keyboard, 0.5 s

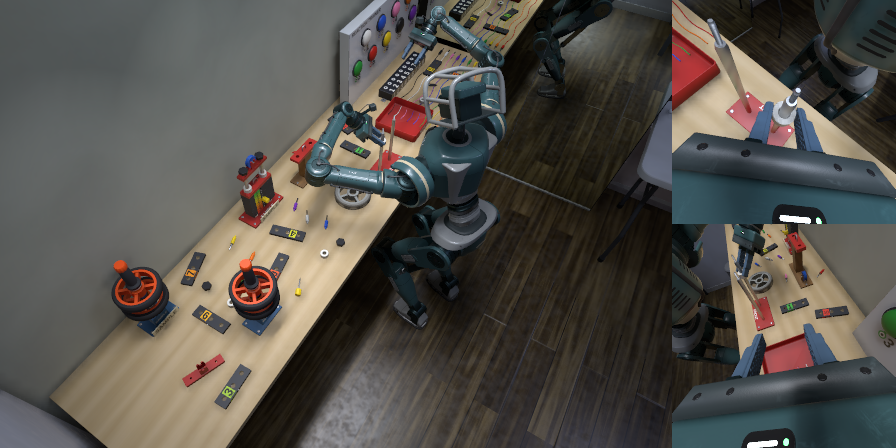R 303 1190 1723, -54 59 -60, -75 -1 66, 54. L 167 1315 1367, 73 68 -4, -6 0 -100, 30. Base. Camera 1521, -1 81 59, 100 1 0

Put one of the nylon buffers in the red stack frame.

L> a1 f93 w1 x30
